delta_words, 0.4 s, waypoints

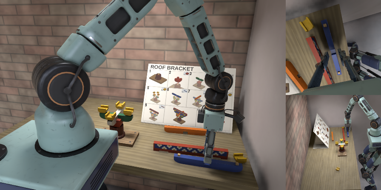R 239 468 647, -1 100 0, -25 0 -97, 39. Base. Camera 524, 0 35 94, 100 0 0

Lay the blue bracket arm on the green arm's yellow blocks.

R right 1 down 31 near 1 close 1 B500500500
